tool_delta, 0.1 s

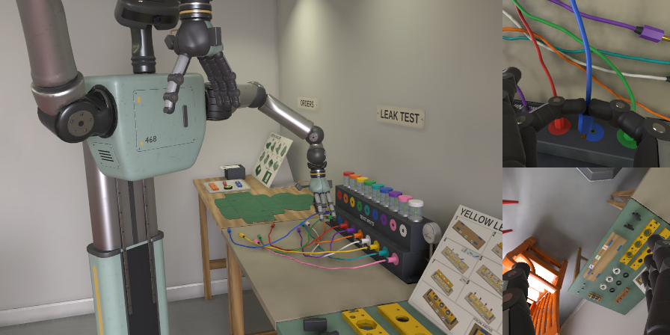R -98 45 876, 0 100 0, 67 0 75, 126, tips 0 -75 145, 23 74 147, 0 74 147, -23 74 147. L 251 542 1716, 4 98 -18, -18 19 97, 1, tips 0 11 128, 23 -77 145, 0 -7 131, -23 -87 141. Base. Camera 628, -1 20 98, 100 4 0

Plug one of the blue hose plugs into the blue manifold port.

R499500500500500500500 L485513530499499500499t500487492i500500500m500521485r500500499 B500500500
